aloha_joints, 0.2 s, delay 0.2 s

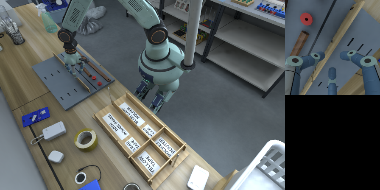R joints 28 22 112 18 31 -44, 413 -211 94, 15 1 -99, 99 3 15, 37, tips 0 -26 146, 23 13 146, -23 13 146. Torso joints 199. Base. Camera 604 620 810, -41 -47 -78, -75 66 0
[0.493, 0.379, 1.950, 0.317, 0.545, -0.776, 0.26, 0.000, -0.026, 0.146, 0.023, 0.013, 0.146, -0.023, 0.013, 0.146, 0.199, 0.000, 0.000, 0.000]

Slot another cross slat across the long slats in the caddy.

[0.488, 0.410, 1.960, 0.334, 0.500, -0.790, 0.26, 0.000, -0.027, 0.146, 0.023, 0.013, 0.146, -0.023, 0.013, 0.147, 0.199, 0.000, 0.000, 0.000]
